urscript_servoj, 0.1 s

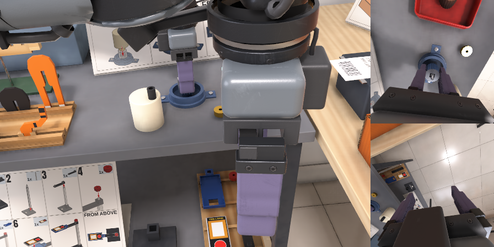R joints 17 -4 -14 82 2 -99 12, 518 -129 179, 0 0 -100, 0 -100 0, 94. L joints 1 -9 5 81 44 -77 142, 400 268 39, 0 0 -100, 18 -98 0, 33. Torso joints 633. Base. Camera 503 -359 409, -14 79 -60, 99 12 -8
servoj([0.2961, -0.0684, -0.2417, 1.4241, 0.0391, -1.7281, 0.2121]) # right
rq_move(0) # right
servoj([0.0146, -0.1548, 0.0953, 1.4079, 0.7659, -1.3464, 2.4784]) # left
rq_move(167) # left
set_torso([0.633])
set_base([0.000, 0.000, 0.0000])

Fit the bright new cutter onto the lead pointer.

servoj([0.0152, -0.1564, 0.0984, 1.4051, 0.7631, -1.3435, 2.4786]) # left
rq_move(131) # left
